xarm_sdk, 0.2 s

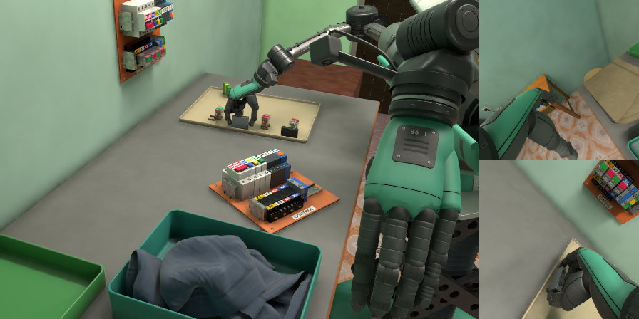R 509 -341 31, 0 0 -100, 98 -20 0, 31, tips 15 14 124, 15 78 126, 7 44 74, -10 40 66, -21 40 59. L 471 577 326, -1 1 -100, -42 -91 -1, 96, tips 15 12 123, 21 -106 124, 4 -106 125, -13 -107 122, -28 -104 102. Base. Camera 641 903 628, -9 -86 -50, -100 8 4
right.set_servo_cartesian([509.1, -340.9, 31.1, -180.0, -0.1, 78.7])
right.set_gripper_position(278)
right.move_thumb(14.6, 14.4, 124.4)
right.move_index(14.9, 77.9, 125.8)
right.move_middle(6.6, 43.6, 74.0)
right.move_ring(-9.5, 40.0, 65.6)
right.move_little(-21.0, 39.5, 59.3)
left.set_servo_cartesian([470.6, 577.1, 326.4, -179.7, 0.5, -24.8])
left.set_gripper_position(850)
left.move_thumb(15.1, 12.0, 123.1)
left.move_index(21.1, -105.7, 124.2)
left.move_middle(4.0, -106.2, 125.3)
left.move_ring(-12.5, -106.9, 121.6)
left.move_little(-28.1, -104.4, 102.2)
base.move(0.0, 0.0, 0.0)

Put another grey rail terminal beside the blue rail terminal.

right.set_servo_cartesian([509.2, -340.9, 31.3, -180.0, -0.1, 78.7])
right.set_gripper_position(128)
right.move_thumb(15.0, 19.8, 124.4)
right.move_index(15.4, 69.3, 125.4)
right.move_middle(6.6, 43.6, 73.8)
right.move_ring(-9.5, 40.1, 65.7)
right.move_little(-20.9, 39.5, 59.4)
left.set_servo_cartesian([470.8, 577.3, 326.2, -179.7, 0.5, -24.8])
